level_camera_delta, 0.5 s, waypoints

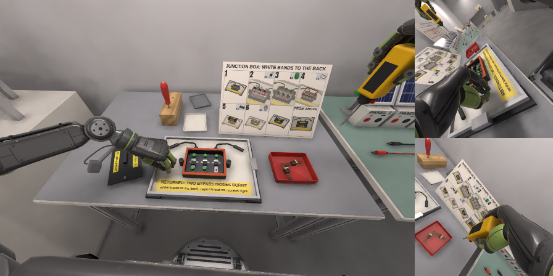R 405 151 328, 0 100 0, -28 0 96, 36, tips 16 21 124, 21 72 126, 3 72 125, -12 67 122, -28 67 109. L -144 449 259, 19 98 0, -98 19 5, 3, tips 14 -38 124, 25 -55 126, 6 -56 125, -10 -41 57, -22 -41 53. Base. Head 4 48. Camera 481, 0 75 66, 100 0 0

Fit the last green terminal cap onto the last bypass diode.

R499499500500500500485t503534489i499480494m500489497r500496499l500500500 L545476501500500501497t502484494i497509497m500507497r500498499l500499499 B500500500 E501500
